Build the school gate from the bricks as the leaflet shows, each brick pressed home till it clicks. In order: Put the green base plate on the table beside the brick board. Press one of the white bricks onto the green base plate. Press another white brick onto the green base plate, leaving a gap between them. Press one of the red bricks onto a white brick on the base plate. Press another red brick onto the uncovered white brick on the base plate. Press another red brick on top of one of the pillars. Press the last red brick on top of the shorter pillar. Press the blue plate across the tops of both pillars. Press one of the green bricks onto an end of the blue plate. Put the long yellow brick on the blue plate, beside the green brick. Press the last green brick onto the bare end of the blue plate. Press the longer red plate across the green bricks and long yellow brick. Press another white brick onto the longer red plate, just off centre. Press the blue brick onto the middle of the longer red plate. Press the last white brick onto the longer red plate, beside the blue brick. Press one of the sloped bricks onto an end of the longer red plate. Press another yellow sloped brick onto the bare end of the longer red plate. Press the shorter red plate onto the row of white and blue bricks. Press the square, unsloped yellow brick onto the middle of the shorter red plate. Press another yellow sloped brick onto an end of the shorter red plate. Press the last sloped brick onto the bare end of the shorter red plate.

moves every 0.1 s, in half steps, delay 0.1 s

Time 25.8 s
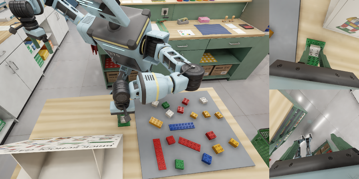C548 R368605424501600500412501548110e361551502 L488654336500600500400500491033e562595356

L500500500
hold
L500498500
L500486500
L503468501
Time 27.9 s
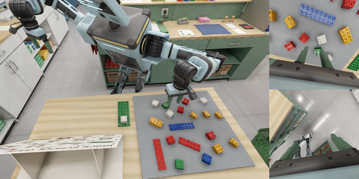C548 R368604425501600500412501548110e361551502 L559641355500600500402500479041e613610407

Re500500500 L600502524500494500500e526486595
L601500526500494500500e519470596
L601502526500496500500e512456592
L600506524500496500500e506448588
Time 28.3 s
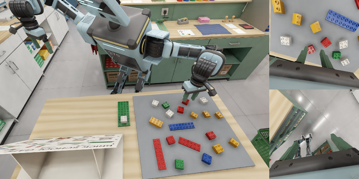C548 R368604425501600500412501548110e361551502 L581641361499600500403499476041e618604428

L593512521499494498500e500458569
L583518518499494498500
L562518514
L536512509500498500500
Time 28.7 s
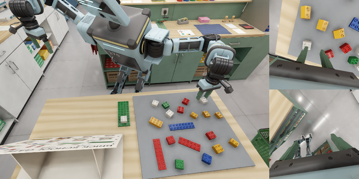C548 R368604425501600500412501548110e361550502 L600644366500600500404500472041e618599441

L517504504500498500500
hold
L500500500
hold
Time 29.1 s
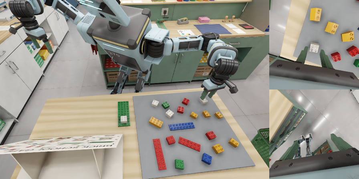C548 R368604425501600500412501548110e361550502 L604645367500600500404500471041e617599442

L498502501
L497510503500496500500
L497518508500494500500
L498522505
L501524502
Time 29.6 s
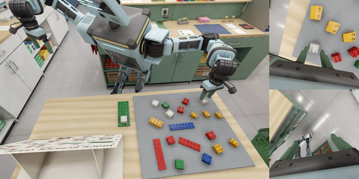C548 R368604425501600500412501548110e361550502 L603648368500600500405500469041e617599443

L500524500
L500520500e500508500
L500514500e500508500
L500508500e500504500
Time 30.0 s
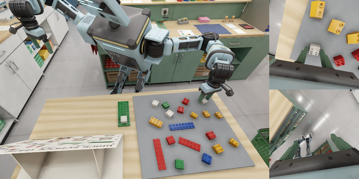C548 R368605425501600500412501548110e361551502 L603653368500600500405500469041e617600443

hold
hold
hold
L500500500500500500460
hold
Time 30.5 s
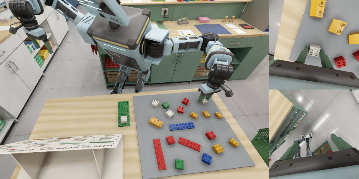C548 R368604425501600500412501548110e361551502 L603653368500600500405500469041e617600443

hold
hold
L500492500
L500478500
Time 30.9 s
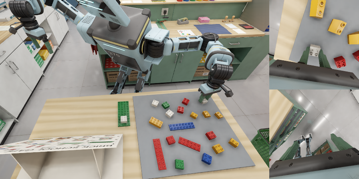C548 R368604425501600500412501548110e361551502 L603653368500600500405500469030e617600443

L493458499
L478438500e501492491
L452442498500502500500e502496478
L421470497500504500500e502498467
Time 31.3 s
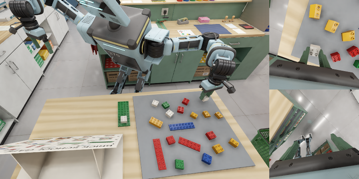C548 R368604425501600500412500548110e361550502 L600643368500600500405500469030e618599441

L403494494502506499500e503500454
L396502495502506499500
L396502495501506502500
L399502496501506502500
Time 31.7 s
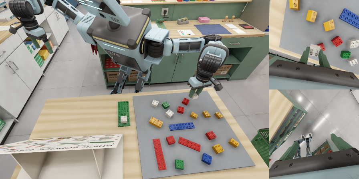C548 R368604424501600500412500548110e361550502 L579641366501600500404501473030e618598429

L396502495500506500500e490506418
L396502495500506500500e484512407
L398502494501506502500e475512402
L396500495501506502500
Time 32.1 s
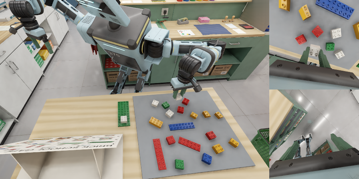C548 R368604425501600500412500548110e361550502 L556641365501600500403501477030e614599409

L397502496500506500500
L399502496500506500500
L398502494
L398502494500504500500
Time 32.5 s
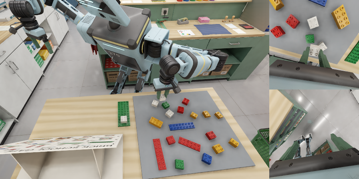C548 R368604425501600500412500548110e361550502 L534642363501600500402501481030e602603385

L396502495498506501500
L396500495498506501500
L396502495501506502500e402508423
L398506494501506502500
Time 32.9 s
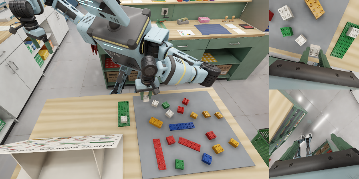C548 R368604425501600500412500548110e361550502 L511642362501600500401500485030e582607365

L403510494500506500500
L410516496500506500500
L426516498
L450512499499504503500
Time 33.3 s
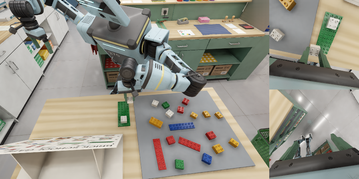C548 R368604425501600500412500548110e361550502 L491645360501600501401501490030e563609356

L473508498
hold
hold
hold
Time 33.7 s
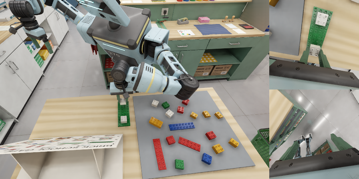C548 R368604425501600500412500548110e361551502 L486646360500600500400500491030e560610355

hold
L499514503
L497528503
L498530501
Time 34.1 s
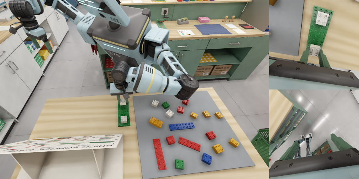C548 R368604425501600500412501548110e361551502 L485649360500600500400500491030e560611355

L498524501
L500518500
L500512500
L499512498
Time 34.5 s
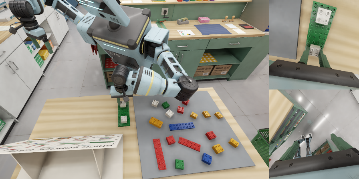C548 R368604425501600500412501548110e361551502 L485653360500600500400500491030e560613355

L499516498
L499522498
L499526498
L500528500
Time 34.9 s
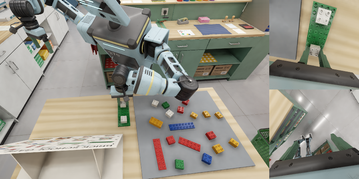C548 R368604425501600500412501548110e361550502 L485653360500600498400499491030e560613355

hold
hold
hold
L500510500
L500502500
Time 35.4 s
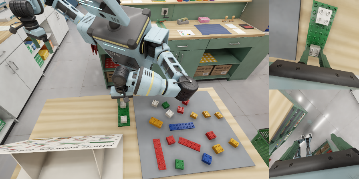C548 R368604425501600500412501548110e361551502 L485654360500600500400500491030e561614355

L500500500
L500500500500500500511
hold
hold
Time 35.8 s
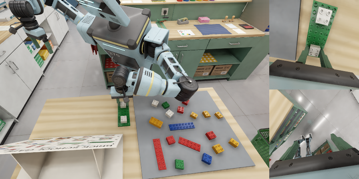C548 R368604425501600500412501548110e361551502 L485654360500600500400500491041e561614355

hold
L500496500
L500482500
L502466499
L519446492e512466502
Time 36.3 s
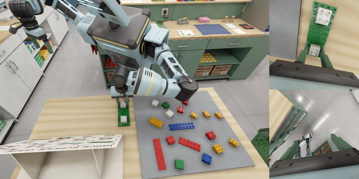C548 R368604425501600500412501548110e361551502 L485652360499600500400499491041e560612355

L539434484501498497500e533448508
L568454470502496499500e566456525
L592484461500494500500
L603500456500494500500
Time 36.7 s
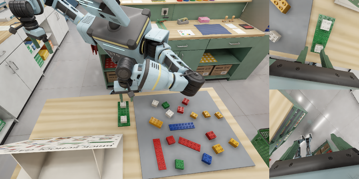C548 R368604425501600500412501548110e361550502 L496641356500600500401500489041e574604360

L604502453500496500500
L602500454500496500500
L601500457500494500500
L602500454500494500500
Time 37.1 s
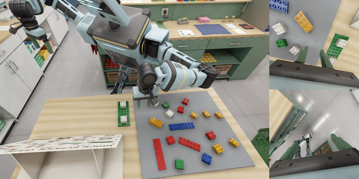C548 R368604425501600500412501548110e361550502 L519641346500600500401500485041e591605373

L602500454499494498500
L602500454499494498500
L602500454
L602500454500494500500
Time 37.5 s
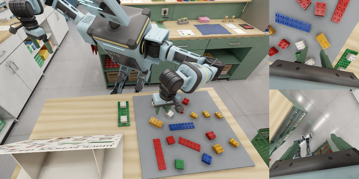C548 R368604425501600500412501548110e361550502 L542641337500600500402500481041e601603384

L603500456500494500500
L603500456499494498500
L602500454499494498500
L600502455498494501500
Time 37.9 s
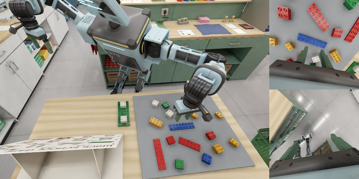C548 R368604425501600500412501548110e361550502 L565641327500600501403500477041e606602390

L600506455
L595512457499496498500
L584518462499494498500
L560518471
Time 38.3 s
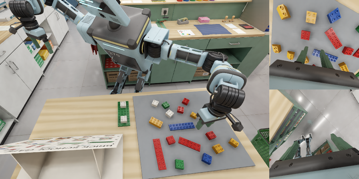C548 R368604425501600500412501548110e361550502 L586643318500600501404500473041e606602391

L536512481500496500500
L516506491
hold
hold
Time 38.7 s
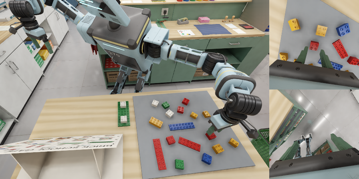C548 R368604425501600500412501548110e361550502 L593645315500600501404500471041e605602390

hold
L499510498
L501520497
L502526499
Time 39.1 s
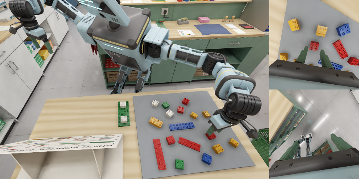C548 R368604425501600500412501548110e361550502 L593646315500600500404500471041e605602390

L500528500
L498528501
L500524500
L500516500
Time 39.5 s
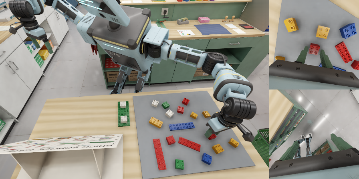C548 R368604425501600500412501548110e361550502 L593652315500600501404500471041e606603390

L500510500
hold
hold
L500500500498500501460
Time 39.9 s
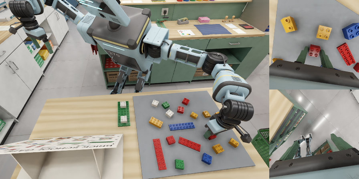C548 R368604425501600500412501548110e361550502 L593654315500600500404500471041e606603391

hold
hold
hold
L499498498
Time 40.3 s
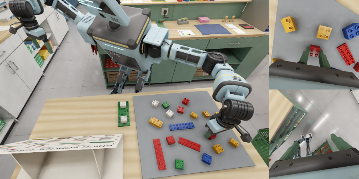C548 R368604425501600500412501548110e361550502 L593654315500600500404500471031e606602391

L499486498
L498468501
L485446506
L467434509502502499500
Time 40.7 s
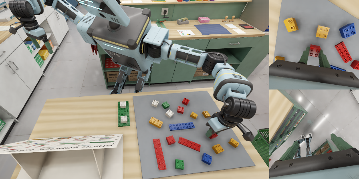C548 R368604425501600500412500548110e361550502 L592648315500600500404499471031e606602391

L436454513502504499500
L411482519502504499500
L399498522500506500500
L399502524500506500500
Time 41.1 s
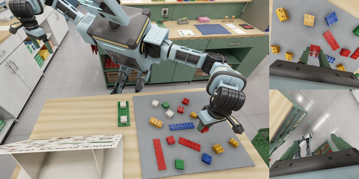C548 R368604425501600500412500548110e361550502 L575641319500600500403500474031e604603388

L399502524500506500500
L397500522
Re501500502 L399500522501504502500e472504464
L397500522501506502500e467502462
